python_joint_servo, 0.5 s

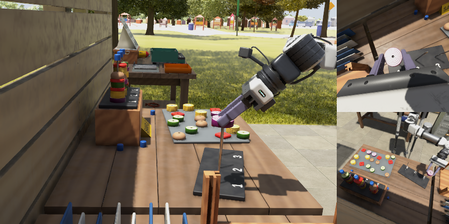R joints 22 100 -89 75 -125 88 83, 958 87 181, 61 -37 -71, -51 -86 1, 46. Torso joints 569. Base. Camera 1359 780 403, -34 -90 -26, -94 34 3
arm.servo_j([0.383, 1.748, -1.561, 1.312, -2.185, 1.544, 1.456])
arm.gripper.move(0.046)
torso.move(0.569)
base.move(0.000, 0.000, 0.000)

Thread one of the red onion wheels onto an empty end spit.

arm.servo_j([0.387, 1.687, -1.609, 1.334, -2.234, 1.506, 1.508])
arm.gripper.move(0.042)
